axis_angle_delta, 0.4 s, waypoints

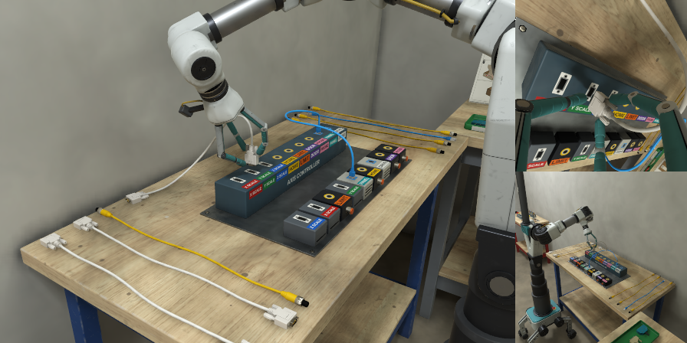R 572 -102 130, 1 -57 -82, -2 -82 57, 37, tips 0 -30 200, 20 9 200, -20 10 200. Base. Camera -15 709 532, 52 -75 -41, -82 -57 0

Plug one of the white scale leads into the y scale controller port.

position: 0.1 -0.1 -0.7; rotation: -0.81 -0.59 0.03 0.3; gripper: 2.2; index: -1.3 -0.2 -0.3; middle: 1.3 -0.2 -0.3
base: 0.0 0.0 0.0
